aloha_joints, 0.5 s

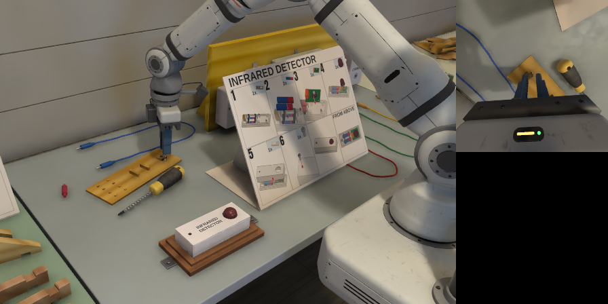R joints -19 46 88 0 46 132, 634 203 47, 0 1 -100, -92 38 0, 16. Torso joints 502. Base. Camera -181 774 631, 62 -60 -51, -66 -74 6
[-0.339, 0.809, 1.531, 0.007, 0.798, 2.297, 0.15, 0.502, 0.000, 0.000, 0.000]

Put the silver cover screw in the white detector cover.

[-0.339, 0.819, 1.533, 0.006, 0.783, 2.298, 0.15, 0.502, 0.000, 0.000, 0.000]
